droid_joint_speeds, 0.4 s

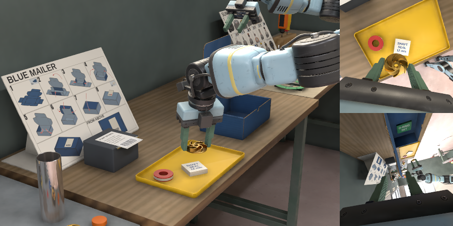R joints 97 29 -63 69 118 -72 123, 605 -73 1084, -2 83 -56, -100 0 3, 44. L joints 90 85 -86 101 90 -63 -22, 428 496 888, 17 -13 -98, -61 -79 0, 57. Torso joints 457. Base. Camera -187 1602 1436, 50 -79 -34, -85 -53 0

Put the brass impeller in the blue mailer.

[-0.01, 0.00, 0.00, 0.00, 0.00, 0.00, 0.00, 0.60, 0.13, -0.46, -0.04, 0.35, -0.43, -0.17, 1.22, 0.52, 0.002, 0.000, 0.000, 0.000]
